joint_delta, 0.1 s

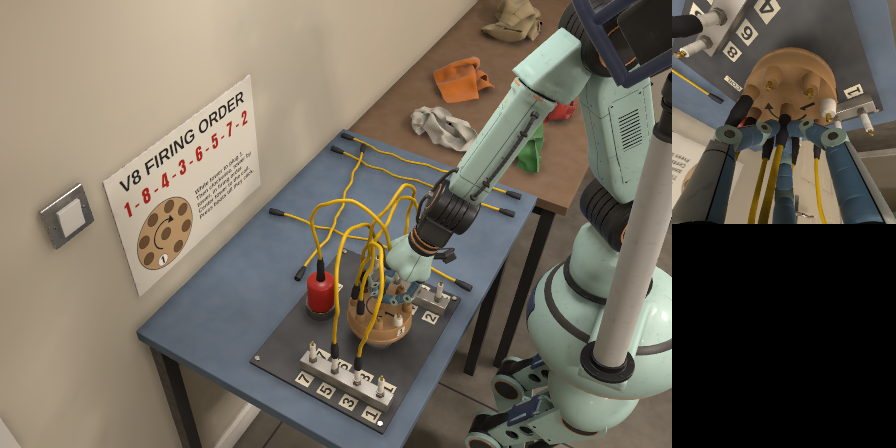R joints -43 11 135 -65 12 -8, 322 275 973, 36 19 -91, -39 92 4, 9, tips 0 -14 145, 10 7 146, -10 6 145. Torso joints 292. Base. Camera -1 1006 1904, 37 -63 -69, -86 -52 1

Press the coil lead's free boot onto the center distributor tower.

R500502500491499508501t500498500i502501500m498501500 B500500500
